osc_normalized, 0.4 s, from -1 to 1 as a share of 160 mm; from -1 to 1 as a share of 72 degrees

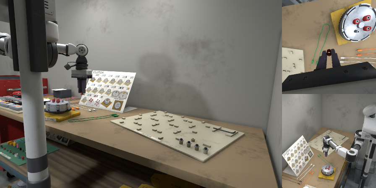R 590 132 158, 0 -1 -100, 0 100 -1, 16. Base. Camera -174 -592 299, 90 42 -14, 43 -90 4

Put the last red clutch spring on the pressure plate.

[-0.157, 0.545, -0.024, -0.004, -0.002, 0.033, 0.79, 0.000, 0.000, 0.000]
